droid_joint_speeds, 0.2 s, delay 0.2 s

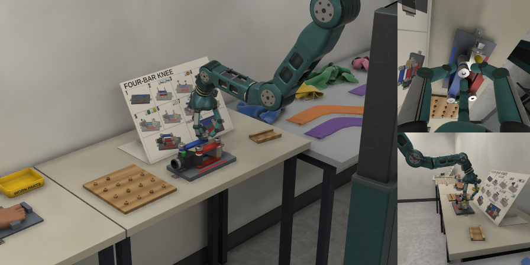R joints 5 25 74 -9 -67 -164, 558 -50 100, -11 4 -99, -93 34 12, 33, tips 0 -25 153, 21 12 153, -21 12 152. Torso joints 832. Base. Camera -677 1552 1052, 56 -71 -42, -79 -62 -1

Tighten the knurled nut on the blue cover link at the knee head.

[0.00, 0.00, 0.00, -0.03, -0.01, 0.05, 0.84, 0.000, 0.013, 0.000, -0.010, -0.007, 0.000, 0.010, -0.006, 0.000, 0.000, 0.000, 0.000, 0.00]
